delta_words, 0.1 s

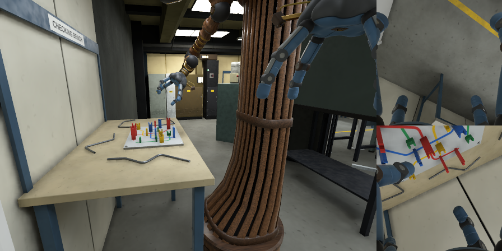R -142 103 1153, -59 76 -27, -61 -64 -47, 98, tips 0 -66 179, 146 0 158, 0 52 179, -146 0 158. L 247 28 333, -9 100 -3, 4 3 100, 195, tips 0 110 179, 110 0 179, 0 -110 179, -110 0 179. Base. Camera 344, 0 24 97, 100 0 0

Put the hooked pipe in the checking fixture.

R left 6 away 29 tipaway 1 cw 3 tipleft 1 close 22t500512500i500500500m500487491r500500500 L right 0 tipaway 0 B500500500
